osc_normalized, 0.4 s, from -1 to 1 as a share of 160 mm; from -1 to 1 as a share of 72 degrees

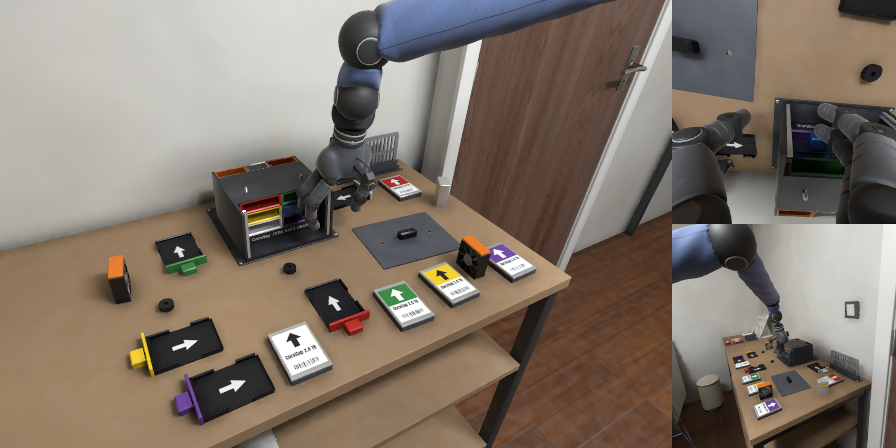R 865 -149 877, 20 1 -98, -1 100 0, 87, tips 0 -56 176, 15 54 178, -15 54 178. Base. Camera 187 274 1388, 70 -44 -56, -51 -86 4

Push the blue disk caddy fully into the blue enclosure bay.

[0.011, 0.003, 0.001, 0.000, 0.000, 0.000, -0.16, 0.000, 0.000, 0.000, 0.000, 0.000, 0.000, 0.000, 0.000, 0.000, 0.000, 0.000, 0.000]
